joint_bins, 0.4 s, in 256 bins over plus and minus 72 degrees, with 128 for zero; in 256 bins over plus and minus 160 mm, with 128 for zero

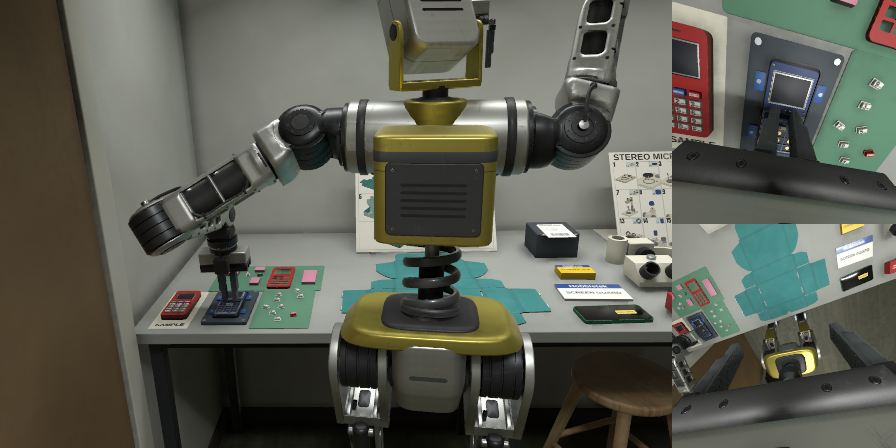R joints 152 16 -111 83 -32 100 -119, 338 -47 554, 0 0 -100, 0 -100 0, 110. L joints -41 54 25 109 58 -77 8, 243 473 32, 5 -2 -100, 13 -99 2, 14. Torso joints 471. Base. Camera -869 4 589, 94 17 -31, 17 -98 -3

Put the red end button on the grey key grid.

128 128 128 128 128 128 128 255 127 128 130 129 129 127 128 62 128 128 128 128
